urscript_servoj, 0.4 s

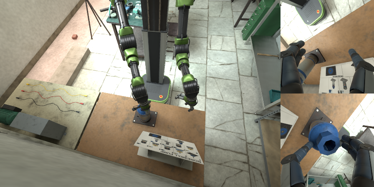R joints -26 52 33 7 -63 161, 676 64 1071, -22 -20 -95, -70 -65 30, 76, tips 0 -47 145, 12 46 147, -12 46 147. L joints 14 20 82 -15 -84 -141, 575 348 1037, -17 -24 -96, 56 78 -29, 116, tips 0 67 146, 12 -66 147, -12 -66 147. Torso joints 836. Base. Camera 1019 224 1961, -44 -21 -87, -24 96 -10
servoj([-0.4472, 0.9025, 0.5818, 0.1270, -1.1036, 2.8024]) # right
rq_move(101) # right
set_thumb([0.000, -0.047, 0.145]) # right
set_index([0.012, 0.046, 0.147]) # right
set_middle([-0.012, 0.046, 0.147]) # right
servoj([0.2476, 0.3459, 1.4397, -0.2571, -1.4704, -2.4557]) # left
rq_move(21) # left
set_thumb([0.000, 0.067, 0.146]) # left
set_index([0.012, -0.066, 0.147]) # left
set_middle([-0.012, -0.066, 0.147]) # left
set_torso([0.836])
set_base([0.000, 0.000, 0.0000])

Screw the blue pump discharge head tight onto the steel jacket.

servoj([-0.4461, 0.8955, 0.5950, 0.3843, -1.3670, 1.8372]) # right
rq_move(100) # right
set_thumb([0.000, -0.048, 0.146]) # right
set_thumb([0.000, 0.068, 0.145]) # left
set_index([0.012, -0.066, 0.146]) # left
set_base([0.000, 0.000, 0.0001])
